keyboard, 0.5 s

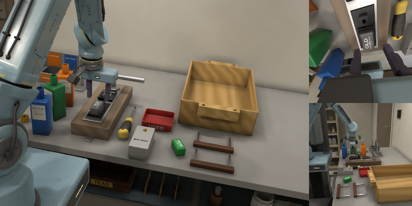R -149 515 954, -1 100 0, 98 0 -20, 46. Camera 632, 4 49 87, 100 -9 0

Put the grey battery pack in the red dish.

> d1 f22
